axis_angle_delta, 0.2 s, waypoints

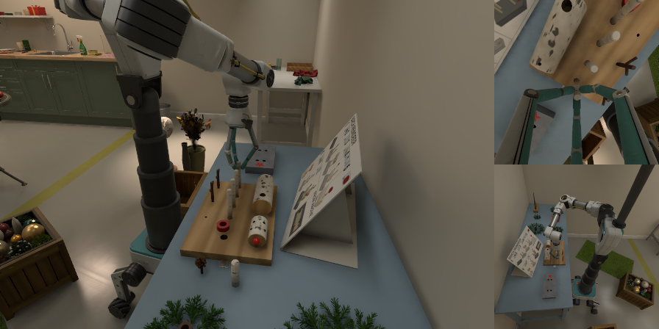R 384 -68 84, 0 0 -100, -98 -18 0, 10, tips 0 -10 200, 10 6 200, -10 6 200. Base. Camera 649 -829 511, -26 85 -46, 95 30 1

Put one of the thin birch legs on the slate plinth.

position: 0.0 0.1 0.1; gripper: 0.0; thumb: 0.0 1.2 -0.5; index: -1.5 -0.8 -0.7; middle: 1.5 -0.9 -0.7
base: 0.0 0.0 0.0
